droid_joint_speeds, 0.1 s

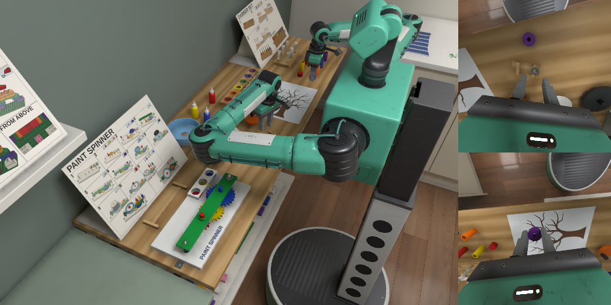R joints 89 102 -88 137 -89 90 -150, 325 -453 125, 0 0 -100, -9 100 0, 27. L joints 78 6 -87 110 79 -96 80, 404 -92 75, 0 0 -100, 38 92 0, 33. Torso joints 682. Base. Camera 0 1052 1050, 33 -66 -68, -90 -44 0

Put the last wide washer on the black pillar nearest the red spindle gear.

[0.00, -0.01, 0.00, 0.00, 0.00, 0.00, 0.00, 1.00, -0.15, 0.02, -0.15, -0.02, -0.20, 0.12, -0.02, 0.70, -0.001, 0.000, 0.000, 0.00]
